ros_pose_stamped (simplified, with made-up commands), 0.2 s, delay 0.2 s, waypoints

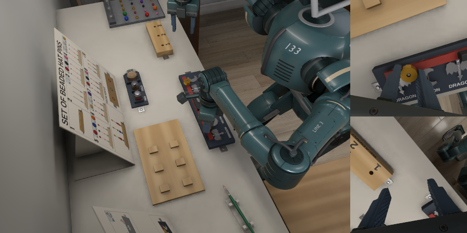R 346 -315 132, 1 0 -100, -89 46 -1, 60. L 380 98 45, 0 -1 -100, -50 -87 0, 25. Base. Camera 612 661 843, -14 -61 -78, -97 25 -3
right_pose: {position: {x: 0.3465, y: -0.3146, z: 0.1319}, orientation: {x: -0.522, y: 0.853, z: -0.002, w: 0.002}}
right_gripper: {position: 0.0604}
left_pose: {position: {x: 0.3800, y: 0.0985, z: 0.0453}, orientation: {x: 0.966, y: -0.257, z: 0.003, w: 0.002}}
left_gripper: {position: 0.0249}
base: {forward: 0.0000, left: 0.0000, turn_left: 0.000}

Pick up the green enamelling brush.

right_pose: {position: {x: 0.3466, y: -0.3146, z: 0.1319}, orientation: {x: -0.526, y: 0.850, z: -0.001, w: 0.003}}
left_pose: {position: {x: 0.3807, y: 0.0990, z: 0.0461}, orientation: {x: 0.854, y: -0.521, z: 0.006, w: -0.001}}
left_gripper: {position: 0.0208}
base: {forward: 0.0000, left: -0.0001, turn_left: 0.000}
